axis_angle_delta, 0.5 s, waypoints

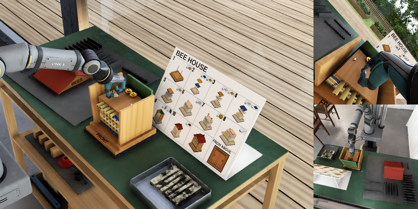R 549 -59 166, 0 0 -100, 100 1 0, 5, tips 15 25 91, 16 50 92, 5 37 56. Base. Camera -181 -1167 1131, 51 61 -60, 78 -63 1

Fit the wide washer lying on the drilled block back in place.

position: 1.3 3.5 1.0; rotation: 0.06 0.03 1.00 0.5; gripper: 0.0; thumb: 0.1 0.7 -0.3; index: 0.1 -0.6 -0.3; middle: 0.0 0.1 -0.3
base: 0.0 0.0 0.0
